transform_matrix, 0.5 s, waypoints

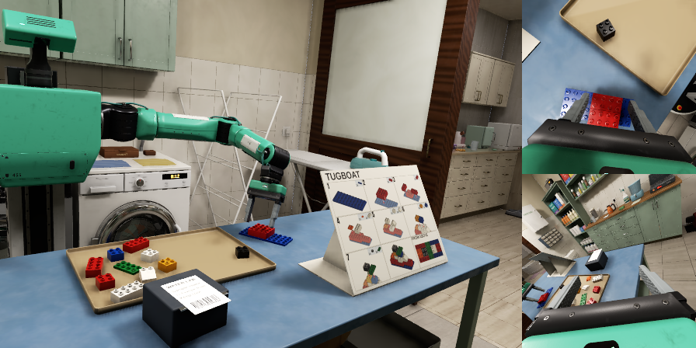R 570 -208 228, 83 48 -27, 39 -86 -33, 110. L 559 518 55, 18 -36 -92, -90 -44 0, 74. Base. Camera 1438 -189 431, -77 61 -20, 61 79 8
right matrix: 0.389 0.392 0.833 0.570 -0.169 -0.859 0.483 -0.208 0.905 -0.329 -0.268 0.228; gripper: 0.110
left matrix: 0.406 -0.896 0.180 0.559 -0.821 -0.444 -0.360 0.518 0.402 -0.002 -0.916 0.055; gripper: 0.074
base: 0.000 0.000 0.000

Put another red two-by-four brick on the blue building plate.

right matrix: 0.388 0.393 0.834 0.569 -0.170 -0.859 0.484 -0.208 0.906 -0.329 -0.266 0.227
left matrix: 0.698 -0.655 0.290 0.542 -0.608 -0.756 -0.245 0.424 0.379 -0.005 -0.925 0.083
